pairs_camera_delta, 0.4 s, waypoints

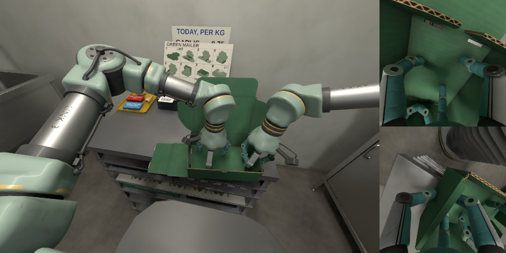R 211 126 497, -15 78 61, -98 -18 -2, 12, tips 0 -22 144, 4 8 141, -5 8 141. L 76 113 528, 1 75 66, -73 -44 52, 80, tips 0 48 147, 42 -24 146, -41 -24 146. Base. Head 11 41. Camera 1302, 0 -75 -66

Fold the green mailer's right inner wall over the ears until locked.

R: position x=+8 y=-9 z=-6 rotation rx=+0.7 ry=-5.5 rz=+6.2 grip=+4 thumb thumb_x=+0 thumb_y=+28 thumb_z=-15 index index_x=-23 index_y=-19 index_z=-23 middle middle_x=+23 middle_y=-19 middle_z=-22 | L: position x=-2 y=+8 z=+7 rotation rx=+0.2 ry=-0.4 rz=+0.3 grip=+1 thumb thumb_x=+0 thumb_y=+0 thumb_z=+0 index index_x=-2 index_y=-1 index_z=+2 middle middle_x=-2 middle_y=-1 middle_z=+1 | base forward=+0 left=+0 turn_left=+0.0
